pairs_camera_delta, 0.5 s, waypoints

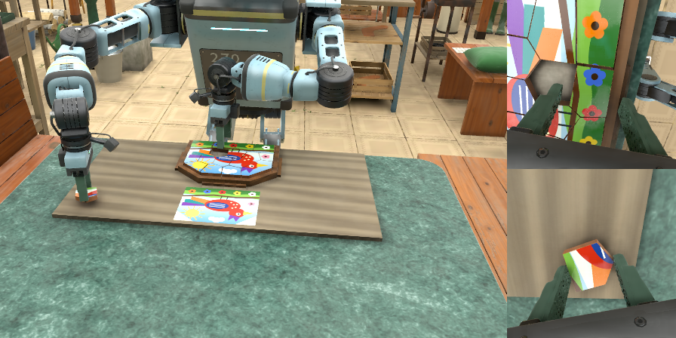R -421 52 1223, -2 87 50, 17 49 -85, 50. L -88 -90 1463, -2 86 51, 23 -49 84, 65. Base. Camera 716, 2 -87 -50

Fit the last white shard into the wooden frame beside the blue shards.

R: position x=+54 y=-40 z=+23 rotation rx=-0.1 ry=+3.5 rz=+1.9 grip=-10 | L: position x=+42 y=-21 z=-25
